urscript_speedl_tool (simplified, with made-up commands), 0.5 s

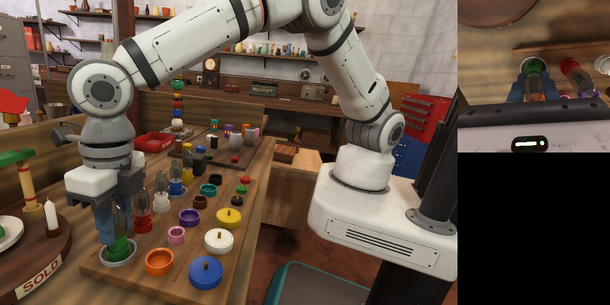R -160 265 316, 1 100 0, 25 0 97, 28. Camera 340, 3 35 94, 100 -9 0

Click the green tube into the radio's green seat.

speedl(in_tool([-0.001, -0.001, 0.039, 0.00, 0.00, 0.00]), a=5)
rq_move(253)
